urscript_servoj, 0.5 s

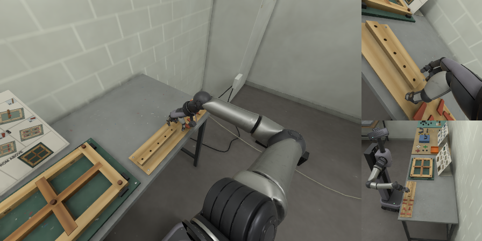R joints 148 104 32 111 -89 -57 -12, 434 -331 69, -2 9 -100, 92 39 2, 39, tips 13 4 105, 13 74 105, 5 37 62, -8 34 55. Torso joints 774. Base. Head -43 48. Camera 107 -56 587, 49 -46 -74, -68 -73 0
servoj([2.5756, 1.8167, 0.5610, 1.9366, -1.5563, -0.9868, -0.2026])
rq_move(133)
set_thumb([0.013, 0.004, 0.105])
set_index([0.013, 0.074, 0.105])
set_middle([0.005, 0.037, 0.062])
set_ring([-0.008, 0.034, 0.055])
set_torso([0.774])
set_base([0.000, 0.000, 0.0000])
set_head([-0.7544, 0.8385])

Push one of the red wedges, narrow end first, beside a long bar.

servoj([2.5671, 1.8562, 0.6170, 1.7050, -1.7212, -0.9638, -0.1314])
rq_move(132)
set_thumb([0.012, 0.004, 0.104])
set_index([0.013, 0.075, 0.105])
set_base([0.000, 0.000, -0.0007])
